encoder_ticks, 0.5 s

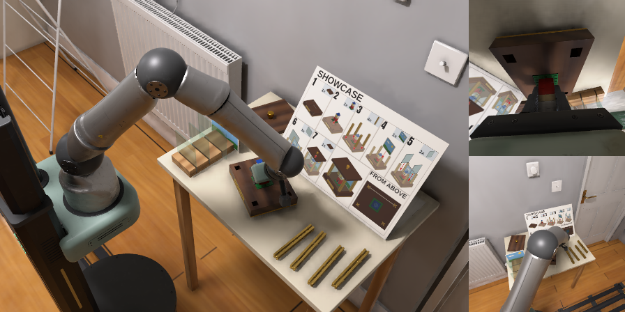R joints 57 35 9 103 29 62 -135, 422 -279 864, 22 52 -83, -92 38 0, 29. Torso joints 452. Camera -221 -863 1850, 46 51 -72, 74 -67 1
2693,2450,2150,3221,2378,2749,515,29,452

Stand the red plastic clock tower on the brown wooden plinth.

2690,2449,2148,3222,2374,2746,518,50,452
